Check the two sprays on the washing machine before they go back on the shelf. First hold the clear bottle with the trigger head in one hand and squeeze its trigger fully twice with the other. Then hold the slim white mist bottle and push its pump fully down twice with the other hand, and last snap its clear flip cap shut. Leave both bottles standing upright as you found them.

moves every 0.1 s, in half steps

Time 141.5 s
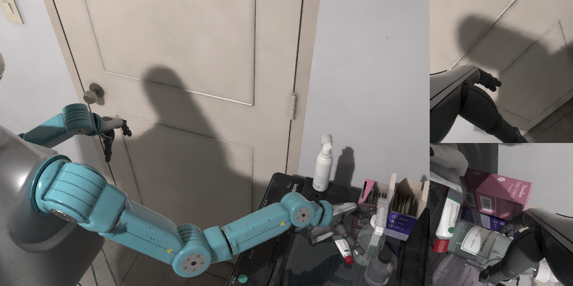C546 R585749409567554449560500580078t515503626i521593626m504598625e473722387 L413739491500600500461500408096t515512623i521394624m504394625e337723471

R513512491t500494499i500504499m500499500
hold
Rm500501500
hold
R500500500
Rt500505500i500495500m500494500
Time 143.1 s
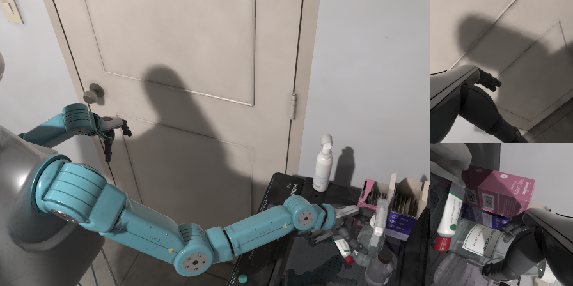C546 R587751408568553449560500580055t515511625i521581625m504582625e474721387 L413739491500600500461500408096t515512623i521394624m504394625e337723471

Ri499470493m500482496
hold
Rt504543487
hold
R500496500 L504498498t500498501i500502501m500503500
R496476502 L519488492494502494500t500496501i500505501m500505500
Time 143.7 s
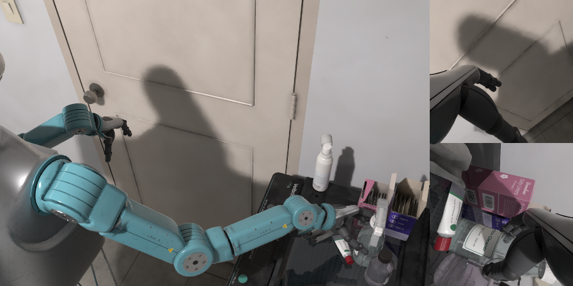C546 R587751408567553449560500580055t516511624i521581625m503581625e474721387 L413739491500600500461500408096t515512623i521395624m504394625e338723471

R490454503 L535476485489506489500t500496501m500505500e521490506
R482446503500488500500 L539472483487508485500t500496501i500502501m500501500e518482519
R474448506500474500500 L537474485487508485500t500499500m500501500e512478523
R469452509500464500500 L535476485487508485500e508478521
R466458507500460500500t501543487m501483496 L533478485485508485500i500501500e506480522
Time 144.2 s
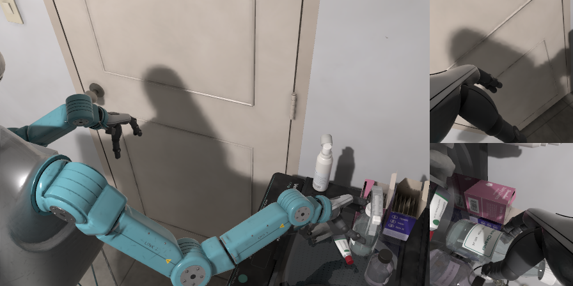C546 R582739410575553460547500588055t517511625i520581625m503581625e473721375 L423733487511599489455495411094t515507624i521399626m504399625e342718475

R464464507500460500500 L531478487485508485500e502480522
R463464509500460500500 L529480488485508483500e500480522
R459466511500460500500 L527480488487508483500e498484520
R457468511500460500500 L525480490487508485500e501490512
R457470511500460500500 L527480490485508485500
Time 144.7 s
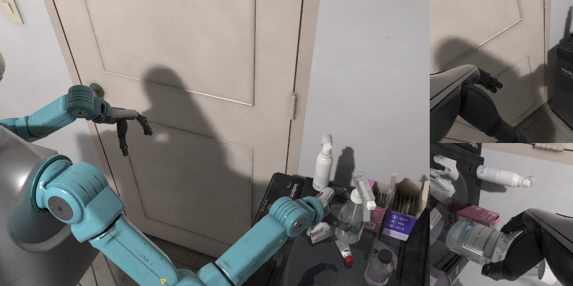C546 R572730413584553489513501599055t516511624i520581625m504581625e473714354 L431727483523594475447490415094t515507624i521399626m504399625e342714480

R457472511502460500500e500460444 L527482488485510485500
R455474512502462500500 L525484488485510483500
R455474512500462500500t500543487m501483496 L525482490487508483500e498496506
R455474512500460500500 L525482490487508483500e497488514
R453476512500460500500 L525482490485510485500e499492510
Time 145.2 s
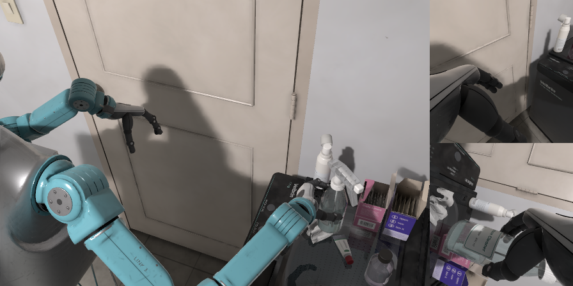C546 R560724418583553519478500597055t515511624i521581625m504581625e472705342 L439722480533586460439487422094t515507624i521399626m504399625e343713481

R451476512500460500500 L525482490483510483500
R449478514502460500500 L525482490485510483500
R447480514502460500500 L525482490485510483500e502496502
R445482514500462500500 L527482488485510483500e499490510
R443484515500462500500 L527480488483510483500e501490508
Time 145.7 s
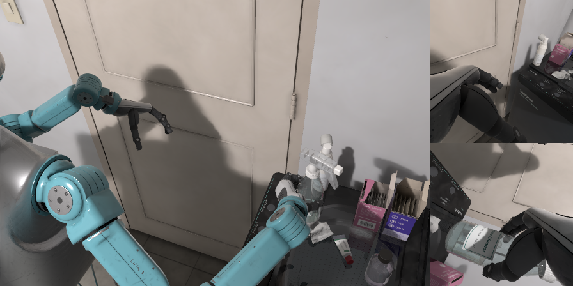C546 R545719423571553546445500584055t514511624i521580625m504581625e471704340 L446717476540573445430486430094t515507624i521399626m504399625e344712481

R443484517500460502500 L527482488483510483500e502492506
R441484517500460502500 L527482488482510481500e503490510
R437486519500460500500 L527482488482510481500e503486512
R433488519500462500500 L527478488482512481500e505484512
R431488520500462500500 L529478488482512481500e511482507
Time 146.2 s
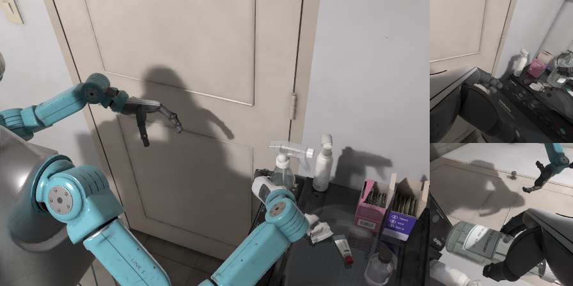C546 R528715428550553568419500559055t514511624i521580625m504581625e472703340 L454711472544557430421487440094t515507624i521399626m504399625e345708484

R428492522500460500500 L531478486482512481500e514484505
R424494524500460502500 L533478483482512481500e518484503
R418496525500460502500t504544488 L535478483480512481500e524486498
R412496525500460500500 L535476483480512481500e529486492
R406498528500462500500 L537474481480512481500e535484487
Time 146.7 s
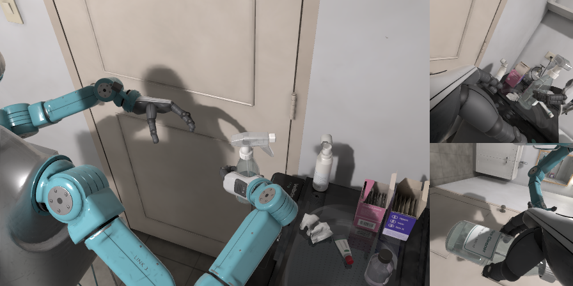C546 R506714435523554581404500527055t514511624i521580625m504581625e474702342 L463704467543536417413492451094t515507624i521399626m504399625e351704484

R402500528500462500500 L539472481480512481500e543484481
R398506528500464500500 L541472481480512481500e546482476
R398508528500468502500 L539472481483512483500e548478476
R410508525500474502500 L533474481487510487500e541476481
R427506520502480500500 L525480484489506491500e533478483
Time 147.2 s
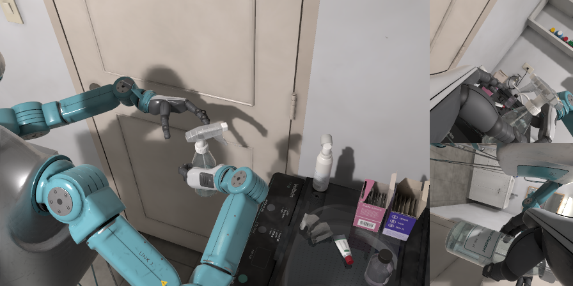C546 R479716443498554584400500497055t514511624i521580625m504581625e476703344 L472696462537516409407499462094t515507624i521399626m504399625e362699478

R459504511502490500500 L515488491e517486491
R486502503500496500500 L506496496498500498500e506496498
hold
hold
hold
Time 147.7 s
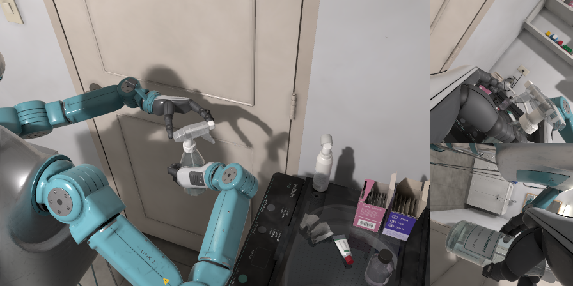C546 R474716444494554584400500492055t514511624i521580625m504581625e476703345 L474695461537513408407500463094t515507624i521399626m504399625e365697477

R496498504 L501498492502500500500
R495498510 L505498482
R493498515 L508498473e500496504
R493498517 L510500471502500498500e498492506
R495500514 L508498475e500492504
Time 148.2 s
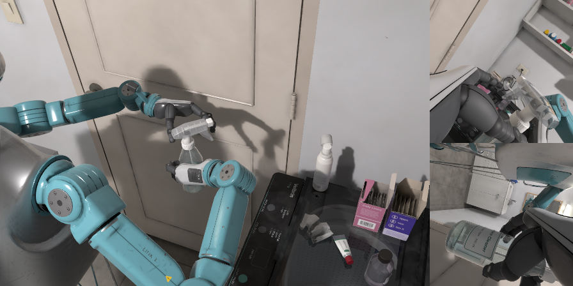C546 R473716447494554584400500492055t515511624i521580625m504581625e477703346 L476695456537514408407501463094t515507624i521399626m504399625e365696478

R495498512 L506500479502498500500e500494502
R497498508 L505500484e500494504
R496498506 L503500490e500494504
hold
hold
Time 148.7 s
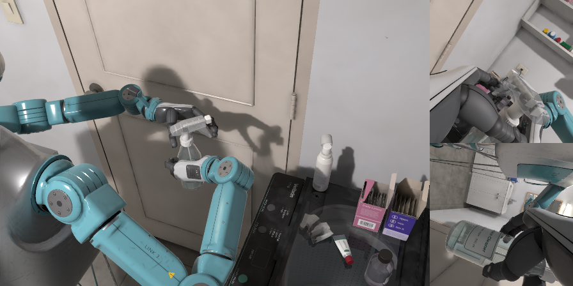C546 R472716449494554584400500492055t514511624i521580625m504581625e479702348 L477695452537515408407501462094t515507624i521399626m504399625e365695478

hold
Lt500496500i500503500m500503500
Lt500490500i500508500m500508500
Lt500487500i500511500m500512500
Lt500488500i500511500m500512500
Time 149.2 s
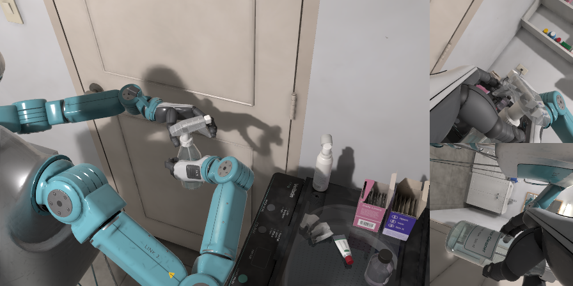C546 R472716449494554584400500492055t514511624i521580625m504581625e479702348 L477694452537515408407501462078t516499624i521407626m504404625e365695478

Lt499492500i500511500m500498500
Lt500491500i500503500m500502500
Rt505544487 Lt501474499i500512500m500507500
Lt502459494i499523499m500516499
Lt502456491i499528497m500517498
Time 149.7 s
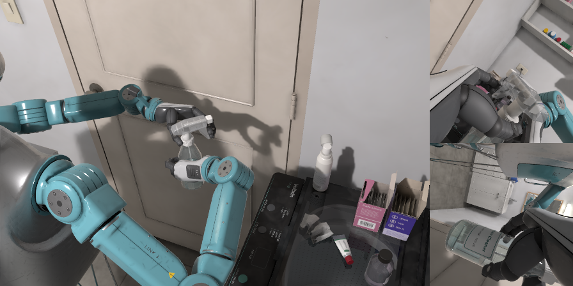C546 R472716450494553584400500493055t516510624i520580625m504580625e479702348 L477695452537515408407501462063t517489625i521413626m504410625e365695478

Lt502458489i500531495m501516498
Lt501459487i501533493m501513498
hold
Lm500512498
Rt501545487i500472493m501485496 Lt500458486i500531493
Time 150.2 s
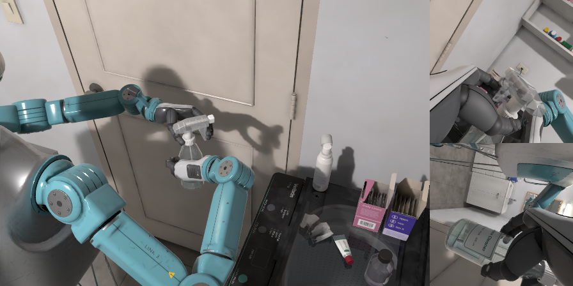C546 R472716450494553584400500493055t517510624i520580625m504580625e479702348 L477695452537515408407500463055t517486625i520417626m505417625e365695478

R498502498 Lt499477496i500516498m500506499
Lt500499500i500499500m501500500
Lt501500500m500499500
Lt501501500i500498500m500498500
Lt501498500i500499500m500501500
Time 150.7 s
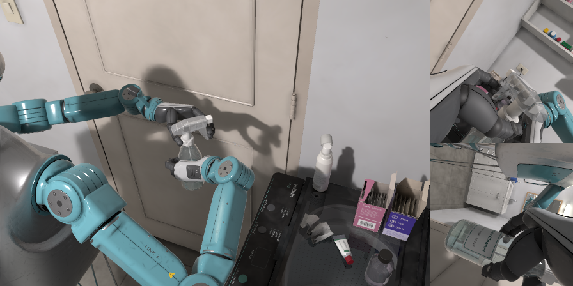C546 R472716449494554584400500492055t516510624i521580625m504580625e479702348 L477695452537515408407501462066t516493625i520413626m505411625e365695478

Lt501497500i500499500m500501500
Lt501505500i500493500m500496500
Lt500510500i501486500m499491500
Lt500511500i501486499m499491500
Lt499506499i501494499
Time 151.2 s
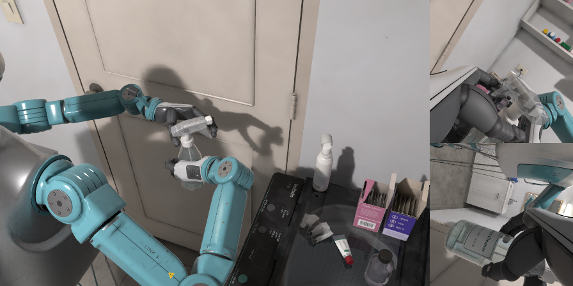C546 R472716449494554584400500493055t516510624i521580625m505580625e479702348 L477694452537515408407501462089t516503625i521398625m504401625e365695478

Lt499500500i500503500m499498500
Lt500497500i500504500m500503500
Lt500498500i500500499m500505500
Li500497497m500505500
Li500495496
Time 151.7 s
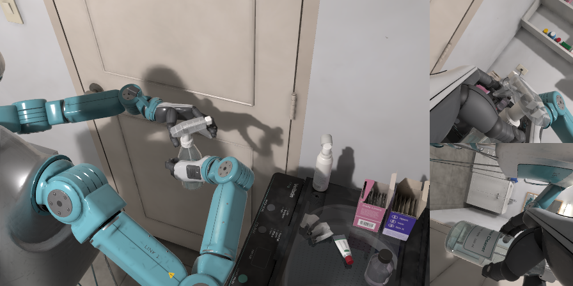C546 R472716449494553584400500492055t515510624i521580625m505580625e479702348 L477694452537515408407501462084t515502624i521404627m504402625e365695478

Li500497497m500503500
Lt500497500i500499499m500501500
Lt500491500i500507501m501500500
Lt500488500i500513501m500499500
Lt500488500i500515501m500500501
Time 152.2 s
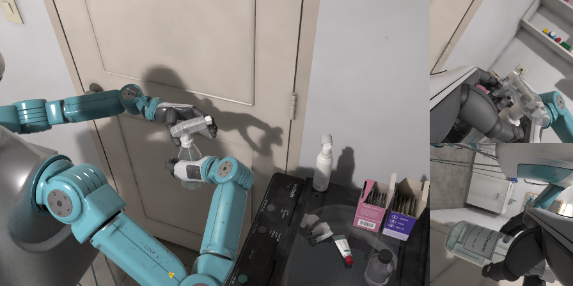C546 R472716449494553584400500493055t515510624i521580625m505580625e479702348 L477694452537515408407501462077t516496624i521407625m504402625e365695478

Lt499500500i500502500m500501500
Lt500484500i500511501m500507500
Lt502467496i499521500m500513500
Lt503454490i499530497m500517499
hold
